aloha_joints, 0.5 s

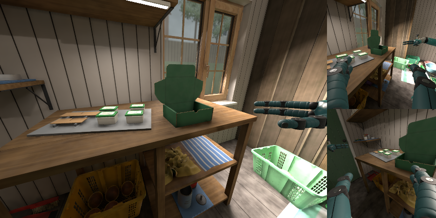R joints -31 14 56 123 125 -71 18, 209 -429 148, 87 47 -15, 46 -88 -7, 126, tips 0 -75 146, 12 74 147, -12 74 147. L joints 24 17 14 115 -82 83 -147, 413 107 180, 17 -98 -7, -98 -17 -3, 126, tips 0 75 145, 12 -74 147, -12 -74 147. Torso joints 445. Base. Head -38 19. Camera 174 -56 248, 75 -58 -32, -62 -79 0
[0.415, 0.300, 0.236, 2.011, -1.432, 1.446, -2.568, 1.00, 0.000, 0.075, 0.145, 0.012, -0.074, 0.147, -0.012, -0.074, 0.147, -0.544, 0.238, 0.971, 2.144, 2.189, -1.240, 0.310, 1.00, 0.000, -0.075, 0.146, 0.012, 0.074, 0.147, -0.012, 0.074, 0.147, 0.445, 0.000, 0.000, 0.000, -0.665, 0.331]

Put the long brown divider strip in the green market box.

[0.413, 0.300, 0.237, 2.016, -1.431, 1.447, -2.567, 1.00, 0.000, 0.075, 0.145, 0.012, -0.074, 0.147, -0.012, -0.074, 0.147, -0.546, 0.236, 0.972, 2.143, 2.192, -1.244, 0.307, 1.00, 0.000, -0.075, 0.146, 0.012, 0.074, 0.147, -0.012, 0.074, 0.147, 0.445, 0.110, -0.043, -0.144, -0.665, 0.331]
